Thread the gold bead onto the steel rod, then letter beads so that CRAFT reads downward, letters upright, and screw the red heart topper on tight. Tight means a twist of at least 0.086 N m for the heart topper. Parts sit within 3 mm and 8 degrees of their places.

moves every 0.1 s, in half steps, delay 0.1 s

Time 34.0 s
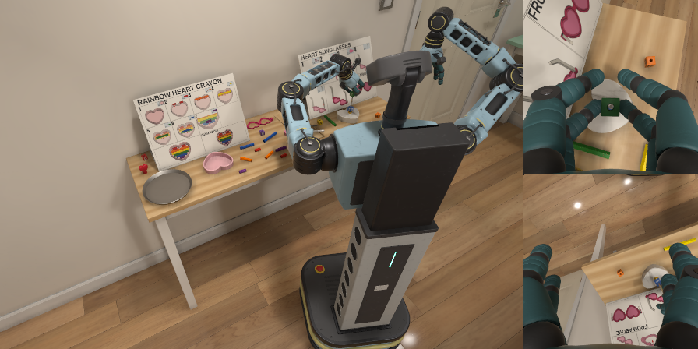C542 R648657548500600500401500489112t519434631i519566631m481566631r481434631e699637504 L600694600548576543567500426012t519514631i519486631m481484631r481515631e521656520

L499566497m500514494r500485494
L499544497
L498524496t500506500i500494500m500509495r500491495
Lt500508500i500492500m500506496r500494496
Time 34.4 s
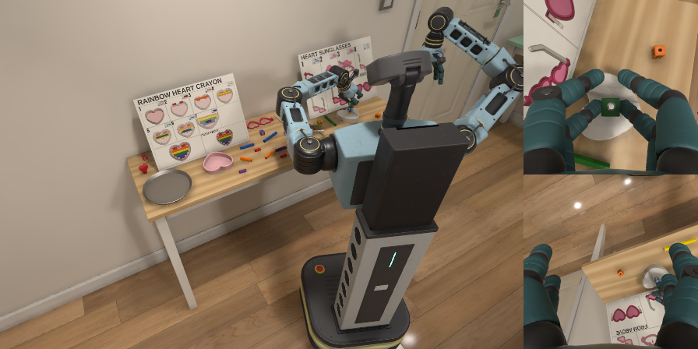C542 R648657548500600500401500489112t519434631i519566631m481566631r481434631e699637504 L601706600548576543567500426012t519514631i519486631m481485631r481515631e521662521

Lm500505496r500495496
Lm500504497r500496497
Lm500503498r500497498
Lm500502498r500498499
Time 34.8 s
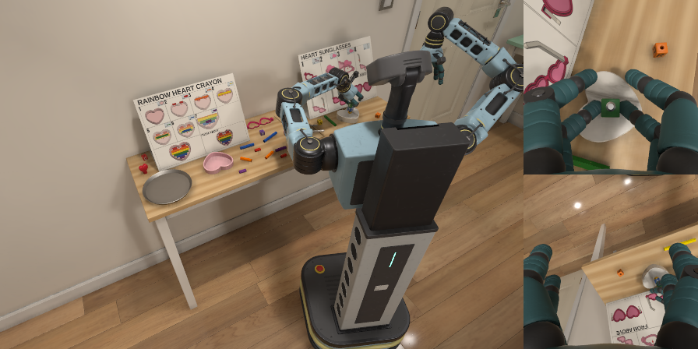C542 R648657548500600500401500489112t519434631i519566631m481566631r481434631e699637504 L601707600548576543567500426027t519522631i519478631m481483629r481516629e521662521

Lm500501499r500499500
Lm500501500r500499500
Lm500499500r500501500
Lm500499501
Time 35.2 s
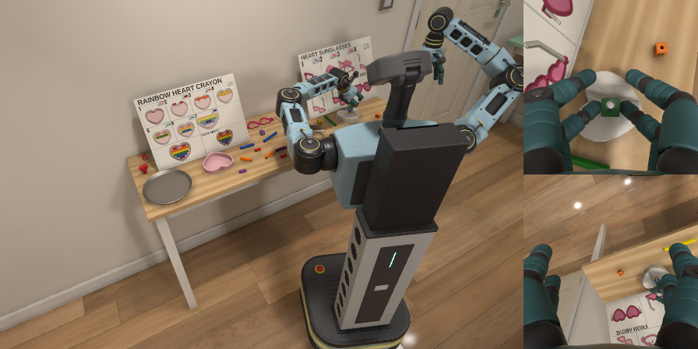C542 R648657548500600500401500489112t519434631i519566631m481566631r481434631e699637504 L600707600548576543567500426028t519522631i519478631m481483629r481517629e520662521

Lm500498501r500502501
Lm500497501r500503501
Lm500497501r500504501
L486488486m500497501r500503501
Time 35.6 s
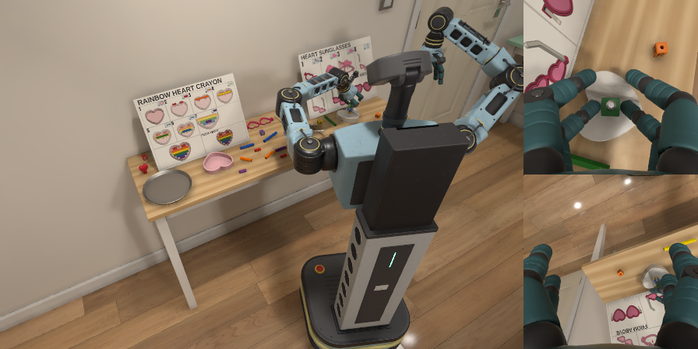C542 R648657548500600500401500489112t519434631i519566631m481566631r481434631e699637504 L600707600548576543567500426028t519522631i519478631m481480630r481519630e520662521

L463470466
L433464453500502500500
L407474452500506500500
L390500460498510499500
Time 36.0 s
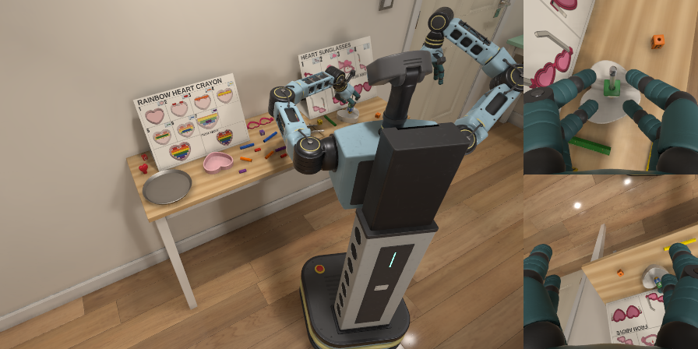C542 R648657548500600500401500489112t519434631i519566631m481566631r481434631e699637504 L594703595548576544567501426028t519522631i519478631m481478631r481522631e514660519

L379524472498514499500e405520456
L378544481497516501500
L385552486497516501500
L405558487497514501500
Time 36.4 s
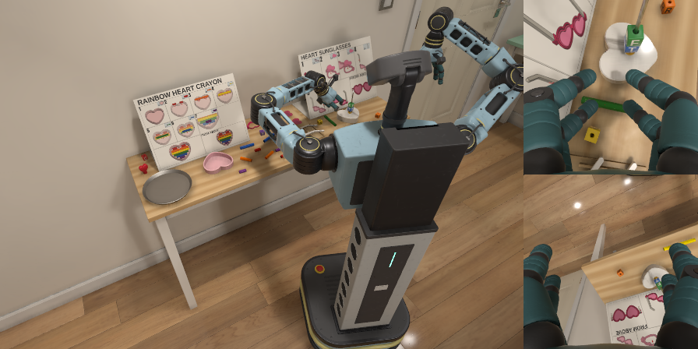C542 R648657548500600500401500489112t519434631i519566631m481566631r481434631e699637504 L575707591551576540561500421028t519522631i519478631m481478631r481522631e497662512

L435562490
L463554494500504500500
L483534496
hold
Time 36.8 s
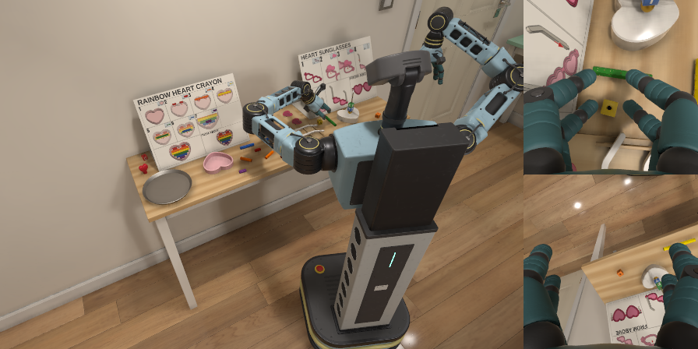C542 R648657548500600500401500489112t519434631i519566631m481566631r481434631e699637504 L564717590553576537557500418028t519522631i519478631m481478631r481522631e490668507

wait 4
L501498498
L503498499
hold
hold
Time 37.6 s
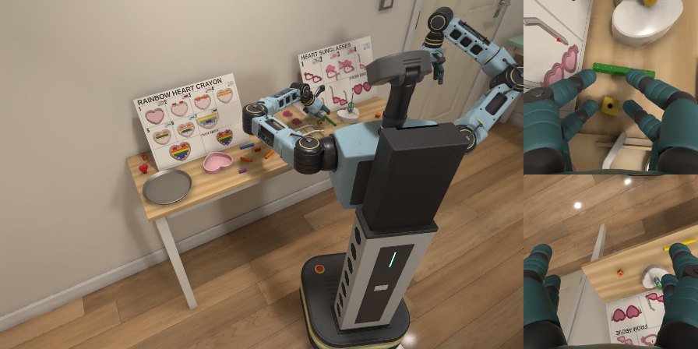C542 R648657548500600500401500489112t519434631i519566631m481566631r481434631e699637504 L564718589553576537557500418028t519522631i519478631m481478631r481522631e490669507

hold
hold
L498512499
L498524499500502500500
L498532499
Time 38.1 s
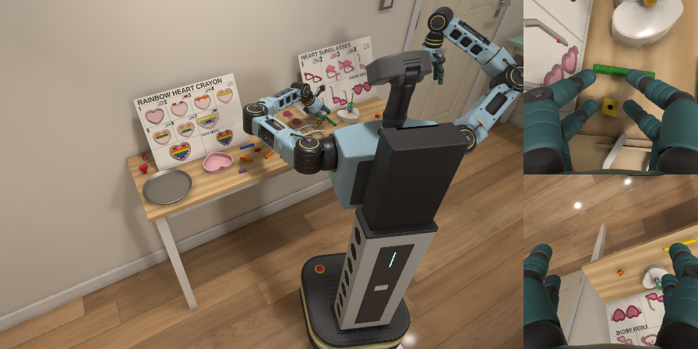C542 R648657548500600500401500489112t519434631i519566631m481566631r481434631e699637504 L564718590553576537557500418028t519522631i519478631m481478631r481522631e490669507

L499530497
hold
L499508497
hold
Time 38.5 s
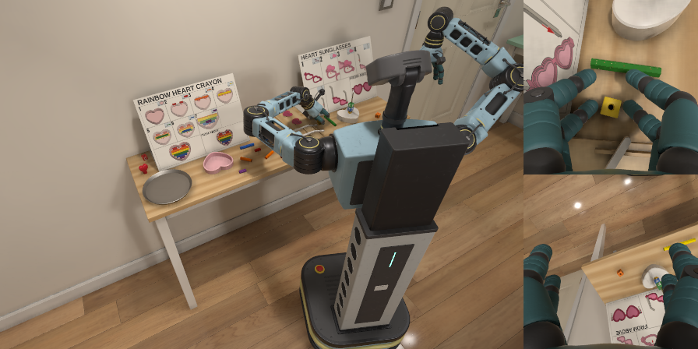C542 R648657548500600500401500489112t519434631i519566631m481566631r481434631e699637504 L564723590553577536557500418028t519522631i519478631m481478631r481522631e491671508

Lt500495500i500505500m500504500r500495500
hold
Lt500495500i500505500m500504500r500495500
Lt500496500i500504500m500504500r500496500
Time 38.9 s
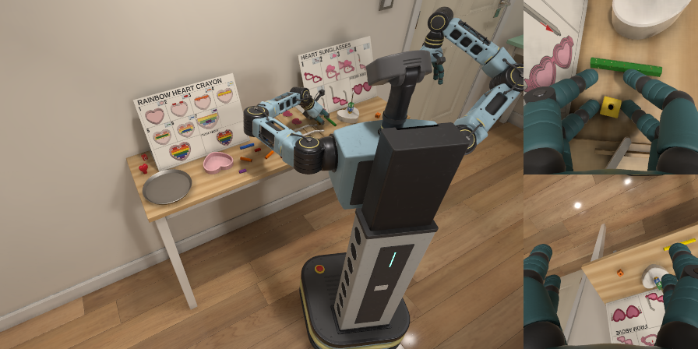C542 R648657548500600500401500489112t519434631i519566631m481566631r481434631e699637504 L564723590553577536557500418021t519519631i519481631m481481631r481519631e491671508

Lt500497499i500505499m500504499r500495499
Lt500489495i500517493m500517493r500483493
Lt500483491i500526486m500528486r500472485
Lm500527486
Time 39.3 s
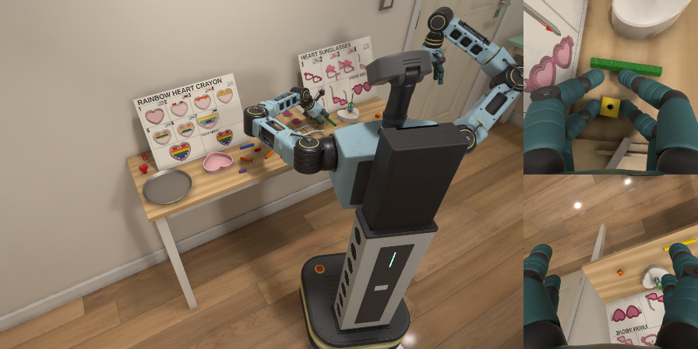C542 R648657548500600500401500489112t519434631i519566631m481566631r481434631e699637504 L564723590553577536557500418008t519513630i519488630m481483631r481516631e491671508

Lt500493496i500512493m500524488r500476487
Lt500494498i500510495m500522490r500478489
Li500509495
Lt500494498
Lt500495498m500521491r500479490
L501486498t500497498i500506497m500518492r500482492
L501460498t500507504i500489505m500501501r500500501
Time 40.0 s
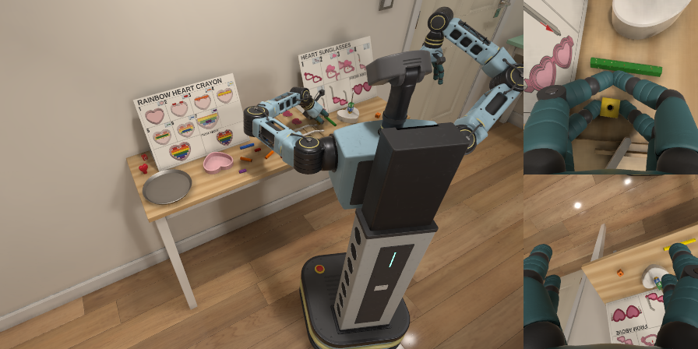C542 R648657548500600500401500489112t519434631i519566631m481566631r481434631e699637504 L564723590553577536557500418000t519507627i519496626m481484630r481515630e491671508

L512436501500498500500m500502501
L529420507500494500500t500506503i500491504
L552416513500490500500m500504500r500497500
L572414519500486500500
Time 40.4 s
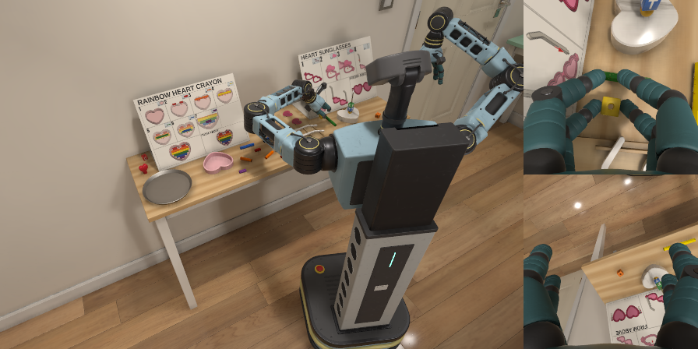C542 R648657548500600500401500489112t519434631i519566631m481566631r481434631e699637504 L567713591552577537558500419011t519514631i519487631m481483632r481517632e491668508

L585412520500484500500m500504499r500496499e565446536
L591410522502482501500r500495499
L593410523502482501500m500505499r500495498
L593410523503482499500r500494498
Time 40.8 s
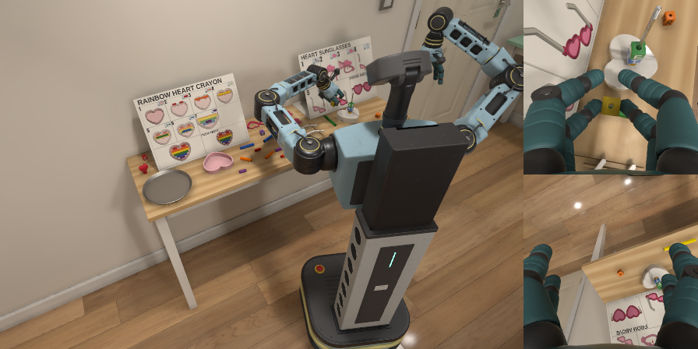C542 R648657548500600500401500489112t519434631i519566631m481566631r481434631e699637504 L580699594549577541565500424013t519515631i519486631m481484632r481517632e501659514

L591412522501482498500
L587418522501482498500m500506498r500494498
L573440517503484499500
L553474511r500493497
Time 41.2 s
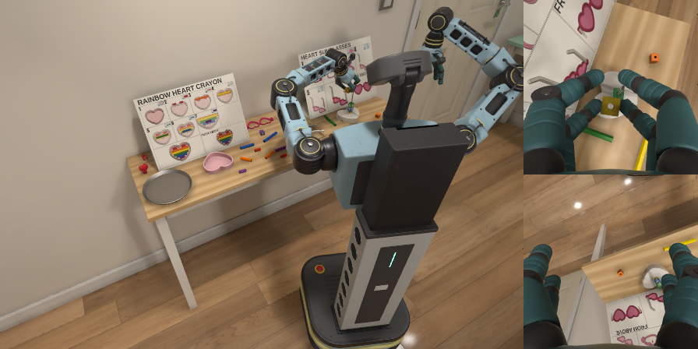C542 R648657548500600500401500489112t519434631i519566631m481566631r481434631e699637504 L595685599544577546573499431013t519515631i519486631m481484632r481517632e516652518

L528498504m500507497
L511506502
Lr500493497
Lm500507497r500492497
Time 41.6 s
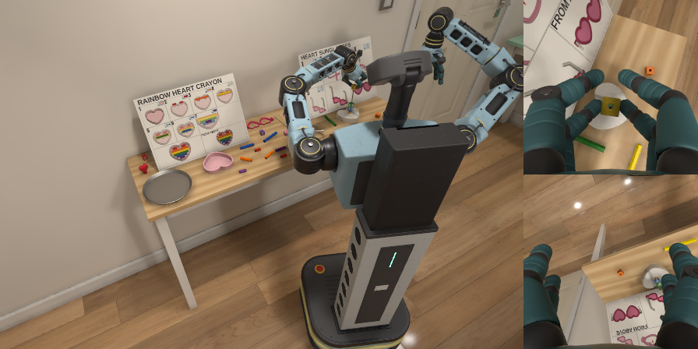C542 R648657548500600500401500489112t519434631i519566631m481566631r481434631e699637504 L601684600543576548575500434013t519515631i519486631m481484632r481516631e523650519

hold
Lm500508497r500491497
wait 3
L495498497m500509497r500490497
hold
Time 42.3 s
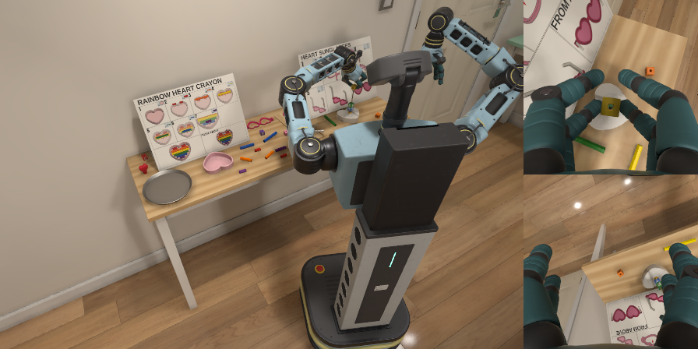C542 R648657548500600500401500489112t519434631i519566631m481566631r481434631e699637504 L601684600543576548575500434013t519515631i519486631m481484631r481516631e523650519

hold
Lm500510497r500489497
L499500497
hold
Lr500489496
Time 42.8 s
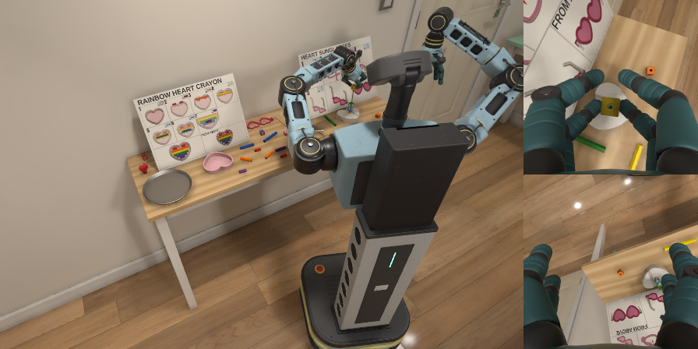C542 R648657548500600500401500489112t519434631i519566631m481566631r481434631e699637504 L600684600543576548575500434013t519515631i519486631m481484631r481516632e523650519

L498504496500498500500m500511496
L498512496500496500500
L498522496r500488496
L498534496500496500500m500512496
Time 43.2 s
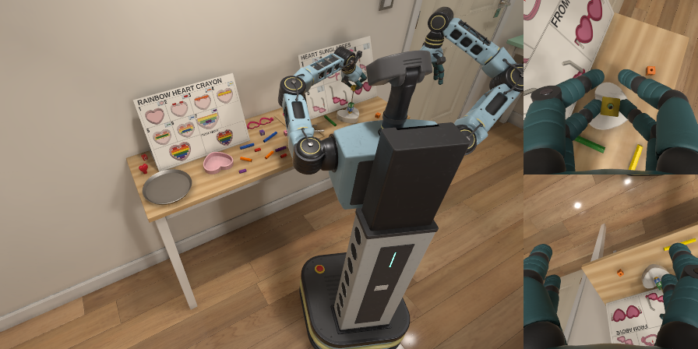C542 R648657548500600500401500489112t519434631i519566631m481566631r481434631e699637504 L600685600542576549576500435013t519515631i519486631m481484631r481516632e523650519

L498554496r500488495
L497570498
L498574496m500513496
L498566496m500513495r500488495
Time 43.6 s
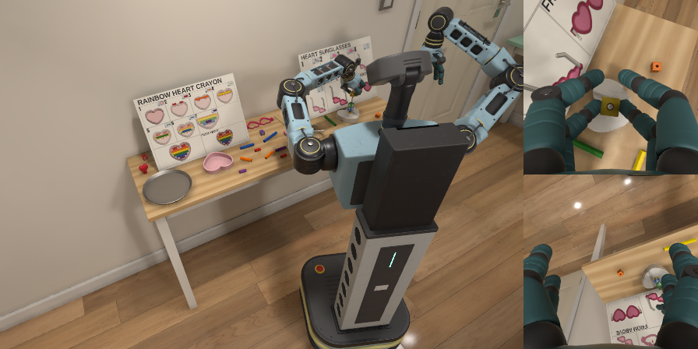C542 R648657548500600500401500489112t519434631i519566631m481566631r481434631e699637504 L600694600541576550577500436013t519515631i519486631m481484632r481515631e522653520

L498546496
L499526497t500506500i500494500m500507496r500494496
Lt500507500i500492500m500504496r500496496
Lt500506500m500503496r500497496
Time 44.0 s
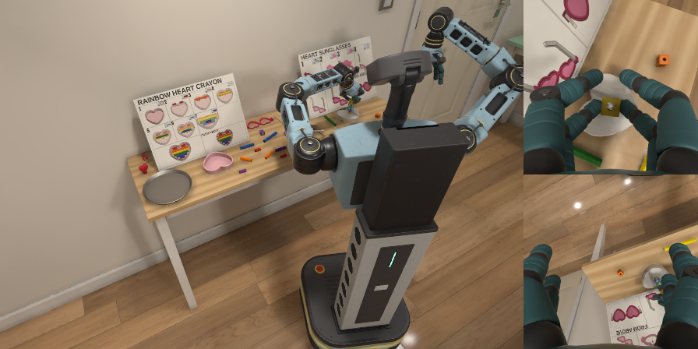C542 R648657548500600500401500489112t519434631i519566631m481566631r481434631e699637504 L600702600541576549577500436018t519518631i519483631m481484631r481516631e521657520

Lm500502497r500498497
Lm500501499r500499498
Lr500500499
Lm500500501r500501500
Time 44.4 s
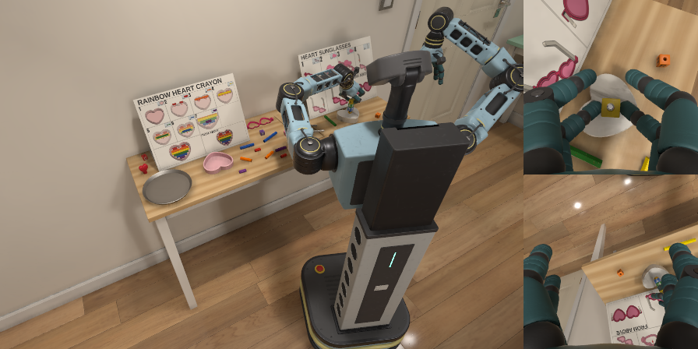C542 R648657548500600500401500489112t519434631i519566631m481566631r481434631e699637504 L600702600541576549577500436028t519522631i519478631m481483629r481517628e521657520

Lm500499501r500501501
Lm500498501r500502502
Lm500497501r500503502
Lm500496501r500503502
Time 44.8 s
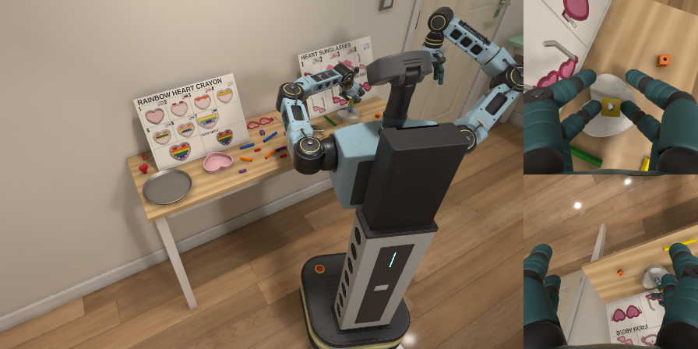C542 R648657548500600500401500489112t519434631i519566631m481566631r481434631e699637504 L600702600541576549577500436028t519522631i519478631m481481630r481520630e521657520

hold
hold
R484528523490538501500t500512500i500488500m500488500r500512500e482488512 L477478473r500501500
R471556550479574503500e467486528 L458460451500496500500
R461580573471604504500t500511500i500489500m500489500r500511500e456494545 L446454437496482502500e440446472
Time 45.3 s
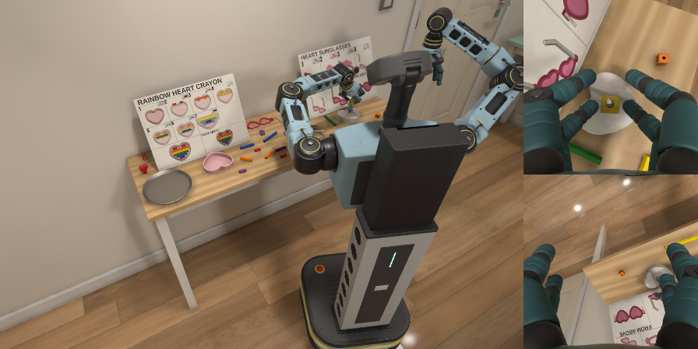C542 R647659550499600497400499498103t519441632i519560632m481560632r481440632e699637504 L599701598541576550577500436028t519522631i519478631m481479631r481522631e520656520

R458586580468614508500t500510499i500490499m500490499r500510499e457508550 L447464438488462507500t500501500m500499500r500501500
R462590585471618514500t500511500i500490500m500490500r500510500e465520549 L459476446476432511500
R467592586473618518500t500511500i500489500m500489500r500511500e477532542 L469484456468404512500i500499500m500499500
R470592588479618524500t500512500i500489500m500489500r500511500e491538532 L472490460462386511500
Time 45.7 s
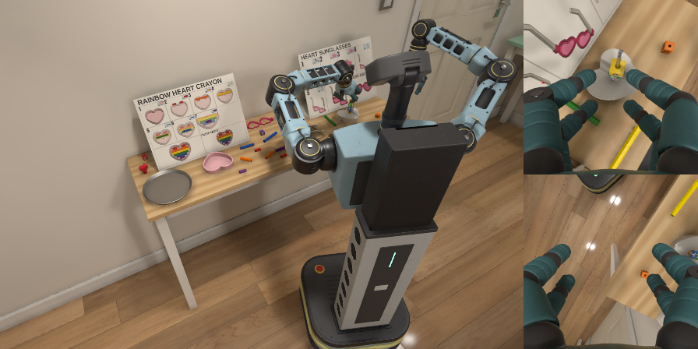C542 R640673563488598482419500558077t519455631i519547631m481547631r481453631e692637512 L591696589527581552590499456029t519523631i519478631m481478631r481522631e513647516

R473592588482618527500t500511500i500489500m500489500r500511500e502544523 L471494461460378507500i500499500m500499500r500501500
R476592587487620530500t500512500i500489500m500489500r500511500e515544510 L467496459458376501500
R476592587493620532500t500512500i500488500m500488500r500512500e524544499 L464496460458376494500t500501500i500499500m500499500r500501500
R480592585499620533500t500511500i500488500m500488500r500512500e534542489 L463494458461376486500
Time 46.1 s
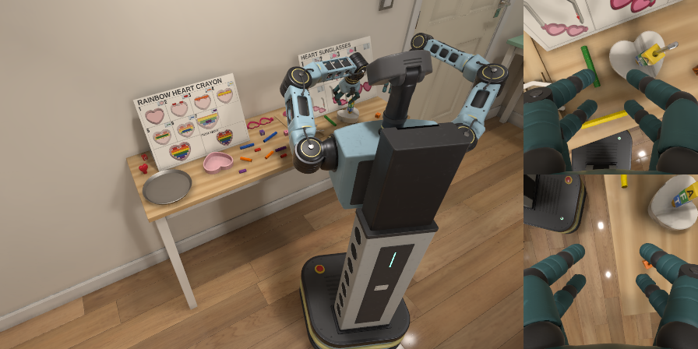C542 R635688578463592488473501596050t519469631i519535632m481535632r481465632e691643516 L585695583493592537597498522030t519523631i519477631m481477631r481523631e526640516

R482590582506620535500t500506500i500489500m500489500r500511500e538538482 L461496457464376478500m500499500r500501500
R486580572511620534500t500503500i500494500m500494500r500506500 L461496457470374473500
R489572560515614532500t500504499i500495499m500495499r500505499e540530472 L458498458473374468500t500501500i500499500m500499500r500501500
R489560548516590527500t500501500i500498500m500498500r500502500 L458498458481376463500
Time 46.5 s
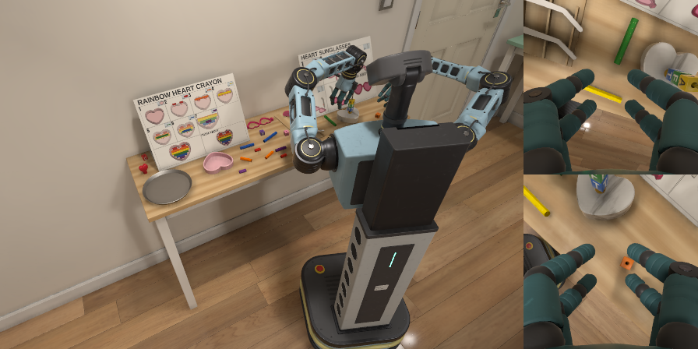C542 R632703593450584521539500592030t519477631i519524632m481524632r481476632e696649514 L579695576488599511559498581032t519524631i519476631m481476631r481524631e530641517

R488556536514562519500 L456498458485376461500m500499500r500501500
R489558527509534511500 L457500457493376460500
R492560516 L458500458498382460500
R496544507 L470500466500414471500
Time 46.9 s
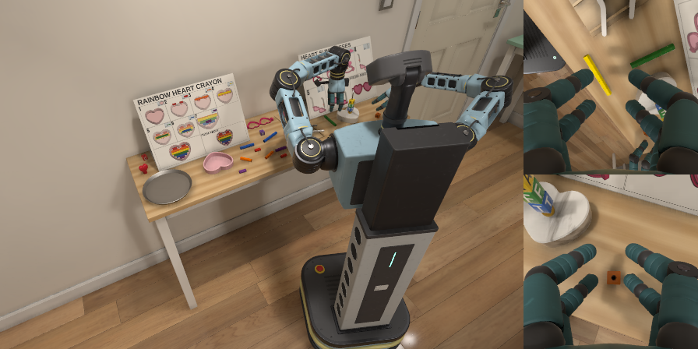C542 R631713599454577543568501573028t519478631i519522631m481522631r481478631e698652513 L573695569507600503492498600033t519525631i519475631m481475631r481525631e517641515

R497524501
hold
L498498496499496497500
hold
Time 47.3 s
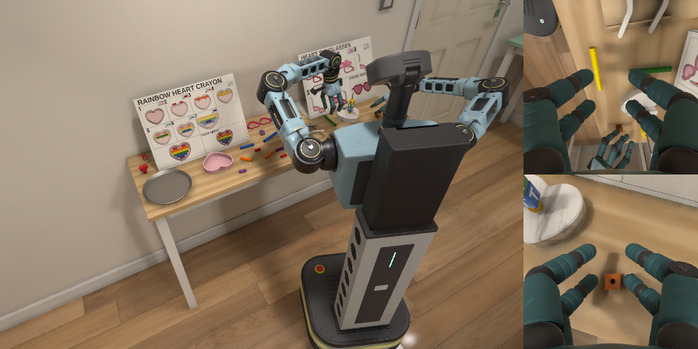C542 R631718600454577544569500572028t519478631i519522632m481522632r481478631e697654515 L570695566516599506464500593033t519525631i519475631m481475631r481525631e506641510

hold
hold
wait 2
R499496497
hold
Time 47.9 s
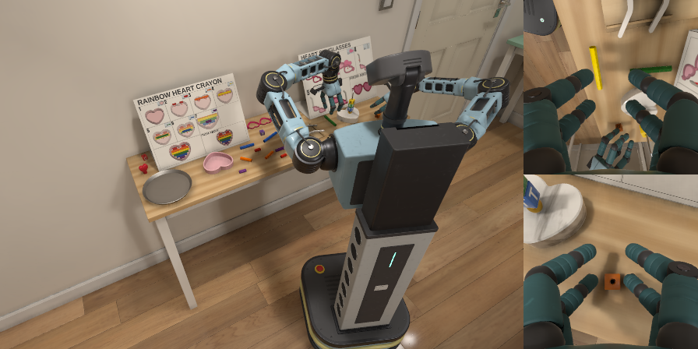C542 R631718600454577544569500572028t519478631i519522632m481522632r481478631e697654515 L570695566516598506464500593033t519525631i519475631m481475631r481525631e505641510

hold
hold
hold
R501512498
R501524498500502500500
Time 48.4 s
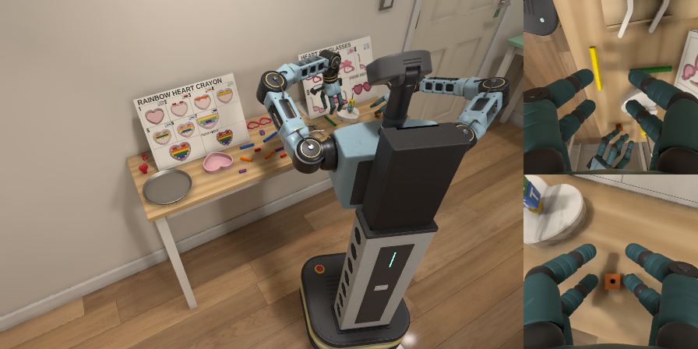C542 R631717600454577544569500572028t519478631i519522632m481522632r481478631e698654514 L570695566516599506464500593033t519525631i519475631m481475631r481525631e505641510

R501532498
R501528498e498520506
R499520497e499518504
hold
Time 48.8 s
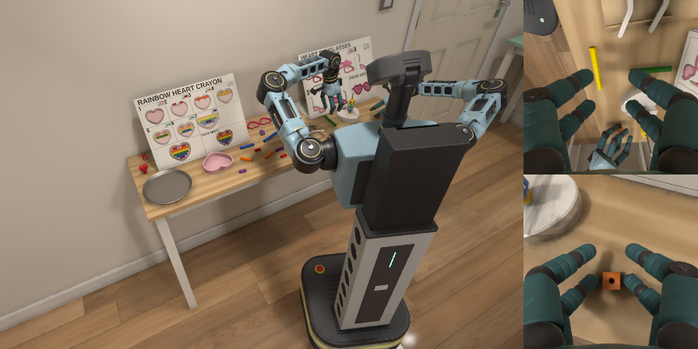C542 R631722600454577545570500571028t519478631i519522632m481522632r481478631e697656515 L570695566516599506464500593033t519525631i519475631m481475631r481525631e505641510

R499502497
Rt500506500i500494500m500494500r500506500
hold
Rt500506500i500494500m500494500r500506500
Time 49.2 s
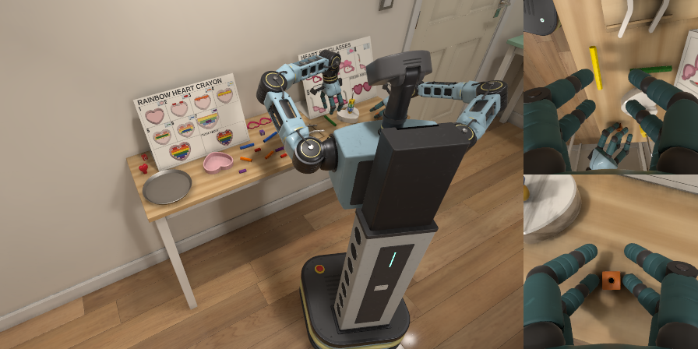C542 R631723600454577545570500571023t519481631i519520632m481520632r481480632e698657515 L570695566516599506464500593033t519525631i519475631m481475631r481525631e505641510

Rt500505499i500493498m500493498r500507498
Rt500511496i500483493m500482493r500518493
Rt500501500i500499500m500497499r500503499
Rt500497501
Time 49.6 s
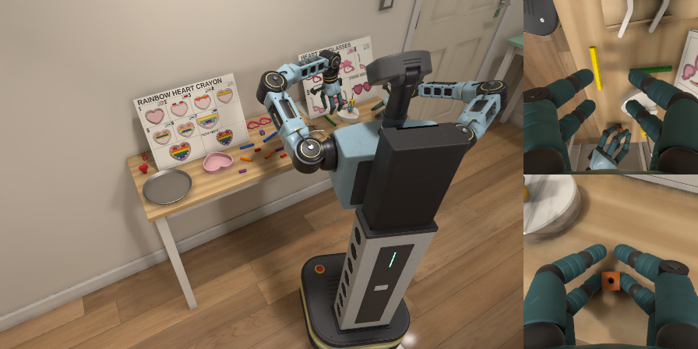C542 R631723600454577545570500571001t519491629i519508628m481516631r481484631e698657515 L570695566516599506464500593033t519525631i519475631m481475631r481525631e505641510

hold
Rm500497499
Rm500496499r500504499
hold
R498484499m500495499
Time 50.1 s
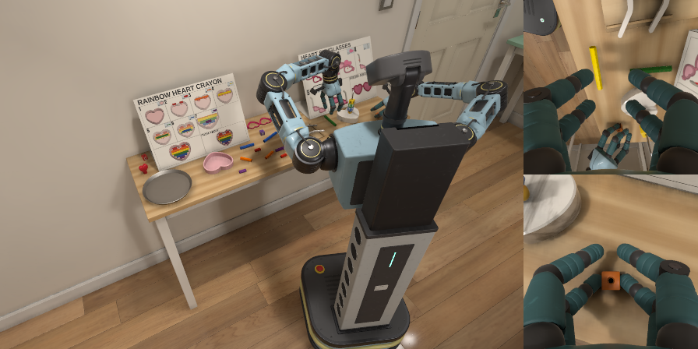C542 R631723600454577545570500571012t519486631i519514631m481517631r481483631e698657515 L570695566516599506464500593033t519525631i519475631m481475631r481525631e505641510

R497460498r500505499
R488436497
R473422497m500495499r500506499
R452418497m500494498
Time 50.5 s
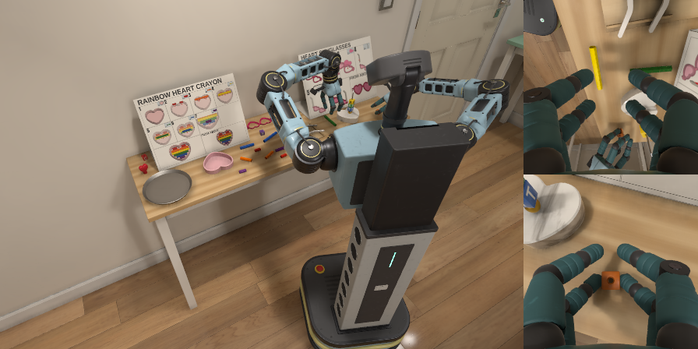C542 R630717600454577545570500571012t519486631i519514631m481516632r481484632e698656514 L570695566516599506464500593033t519525631i519475631m481475631r481525631e505641510

R433414496r500506498
R418410496m500493498e456452523
R412408494r500507498e448448523
R410406495m500493498
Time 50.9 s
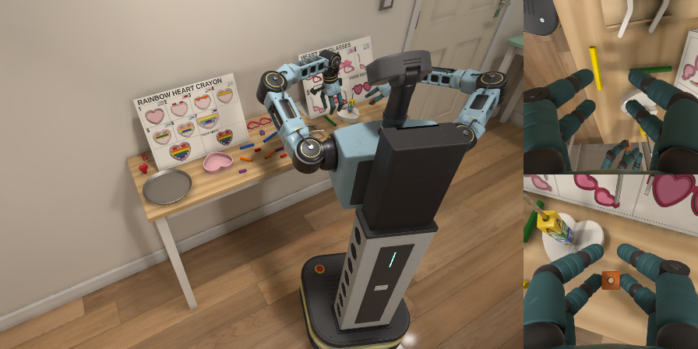C542 R620703600454577545570500571012t519486631i519514631m481516632r481484632e694650516 L570695566516599506464500593033t519525631i519475631m481475631r481525631e505641510

R410408495
R412410494m500492497r500507497
R417418495r500508497
R430440494
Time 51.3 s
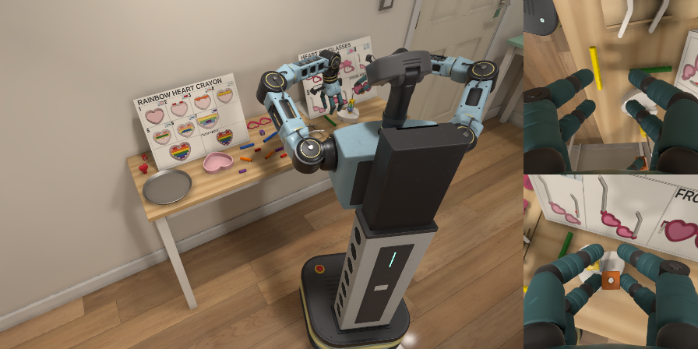C542 R605688600454577545570500571012t519486631i519514631m481516632r481484632e685642520 L570695566516599506464500593033t519525631i519475631m481475631r481525631e505641510

R448472494m500492497r500508497
R469498496
Rm500491497r500509497
hold
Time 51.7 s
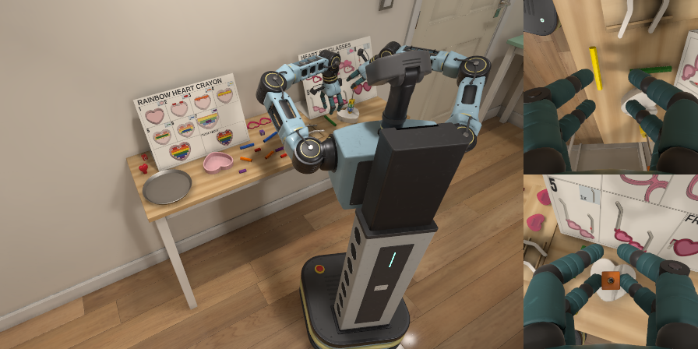C542 R597683599454577545570500571012t519486631i519514631m481516631r481484632e678639522 L570695566516598506464500593033t519525631i519475631m481475631r481525631e505641510

Rr500509496
hold
Rm500490497r500510496
hold
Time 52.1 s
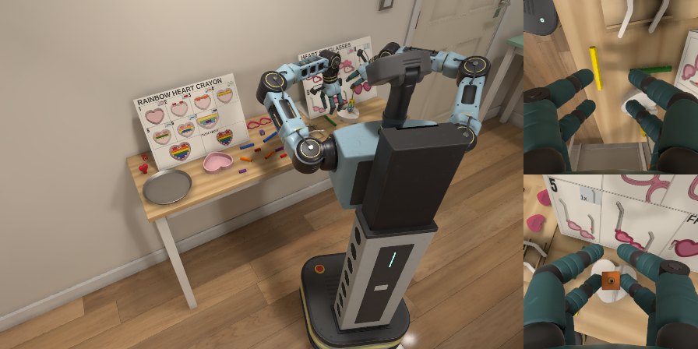C542 R596683599454577545570500571012t519486631i519514631m481516631r481484631e678639522 L570695566516598506464500593033t519525631i519475631m481475631r481525631e505641510

R499500497
R501506498
R502512497m500489496e497498501
R504516498r500511497
